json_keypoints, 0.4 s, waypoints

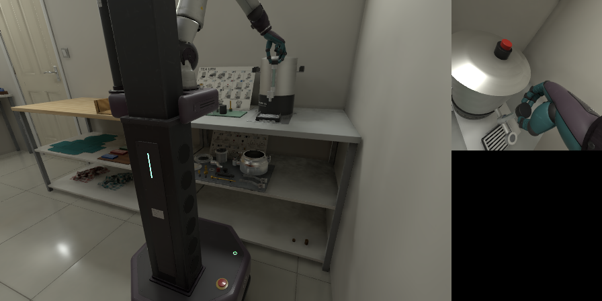R 560 -228 1070, 1 -1 -100, 51 -86 2, 26, tips 15 26 124, 24 67 125, 6 67 125, -10 43 56, -22 42 51. Base. Camera -598 -419 1044, 86 35 -37, 37 -93 -2
{"arm": {"points": [558.4, -226.7, 1189.8, 547.8, -208.3, 1069.4, 571.3, -248.1, 1070.2], "thumb": [15.4, 26.0, 124.0], "index": [24.1, 67.4, 124.7], "middle": [5.5, 67.0, 124.8], "ring": [-10.0, 42.5, 56.1], "little": [-21.9, 41.5, 51.2]}, "base": [0.0, 0.0, 0.000]}

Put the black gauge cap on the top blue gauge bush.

{"arm": {"points": [558.6, -227.7, 1189.0, 557.5, -213.3, 1068.8, 562.2, -244.5, 1069.1], "thumb": [16.4, 41.9, 119.0], "index": [23.1, 59.4, 122.7], "middle": [5.4, 58.6, 122.0], "ring": [-10.3, 41.9, 56.2], "little": [-21.3, 41.1, 51.6]}, "base": [0.1, -0.2, 0.000]}
